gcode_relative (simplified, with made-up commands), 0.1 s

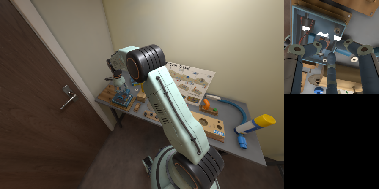R 586 97 98, 1 0 -100, 50 -87 0, 22, tips 0 -19 147, 16 10 146, -17 10 147. Base. Camera 40 176 690, 56 -28 -78, -45 -89 0

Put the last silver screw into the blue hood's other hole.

G91 G1 X-18.5 Y-11.2 Z-0.2 A0.0 B-0.1 C0.6 S22.5
